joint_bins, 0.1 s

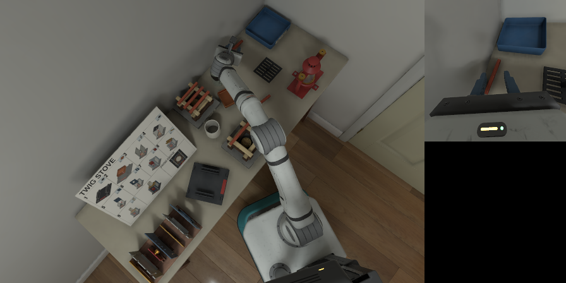R joints -2 46 67 125 -40 85, 857 -95 70, 58 -51 -64, -72 -69 -10, 39. Torso joints 302. Camera 142 218 1340, 28 -4 -96, -42 -90 -9

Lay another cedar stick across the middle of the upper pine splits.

129 131 126 128 129 127 90 128
